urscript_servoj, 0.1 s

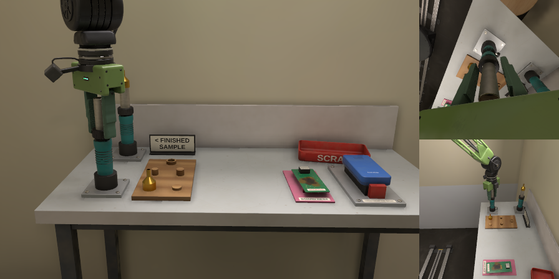R joints -6 42 93 0 45 82, 913 87 121, 0 0 -100, 97 24 0, 45. Torso joints 617. Camera 179 312 340, 80 -52 -30, -55 -84 0
servoj([-0.1012, 0.7397, 1.6197, 0.0011, 0.7780, 1.4303])
rq_move(144)
set_torso([0.617])

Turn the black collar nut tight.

servoj([-0.1009, 0.7402, 1.6189, 0.0028, 0.7789, 1.0799])
